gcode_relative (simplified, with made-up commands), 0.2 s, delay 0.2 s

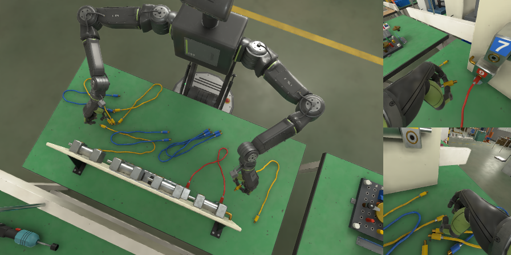R 540 -364 911, 29 32 -90, 74 -68 -1, 14, tips 17 27 106, 17 68 107, 6 43 74, -10 41 66, -21 39 59. L 567 380 978, 35 -25 -90, -40 -91 9, 0, tips 17 -35 106, 19 -57 108, 6 -44 64, -9 -41 57, -21 -41 52. Base. Camera 653 189 2110, -22 -9 -97, -39 92 0

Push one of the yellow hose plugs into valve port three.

T1 G91 G1 X0.0 Y0.0 Z0.0 A0.0 B0.0 C0.0 S13.8
T2 G91 G1 X-3.2 Y-45.1 Z7.9 A1.0 B-0.4 C3.5 S0.0
T2 M100 (ring) 0.4 -1.7 -0.8
T2 M100 (little) -0.3 -1.0 -0.9
